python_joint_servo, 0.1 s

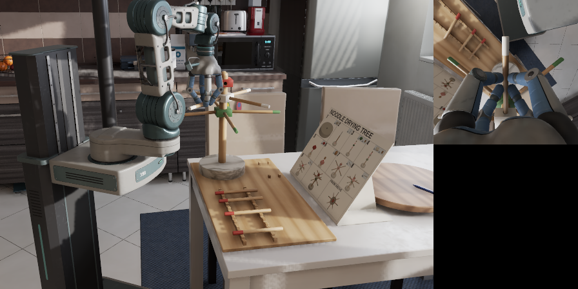R joints -8 -72 -14 118 -3 77 -40, 248 275 1068, 0 -1 -100, -55 84 -1, 17, tips 0 -18 156, 18 0 156, 0 18 157, -18 0 156. Torso joints 582. Base. Camera 816 -1087 1439, -34 88 -34, 93 36 1
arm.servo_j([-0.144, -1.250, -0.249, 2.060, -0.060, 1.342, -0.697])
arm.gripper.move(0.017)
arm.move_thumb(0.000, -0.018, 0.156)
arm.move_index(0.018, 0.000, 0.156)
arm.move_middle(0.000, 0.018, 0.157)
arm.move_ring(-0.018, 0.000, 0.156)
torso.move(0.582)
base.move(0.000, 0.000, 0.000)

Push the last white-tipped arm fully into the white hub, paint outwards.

arm.servo_j([-0.151, -1.241, -0.230, 2.044, -0.055, 1.338, -0.701])
arm.gripper.move(0.002)
arm.move_thumb(0.000, -0.010, 0.153)
arm.move_index(0.005, 0.000, 0.150)
arm.move_middle(0.000, 0.004, 0.150)
arm.move_ring(-0.005, 0.000, 0.149)
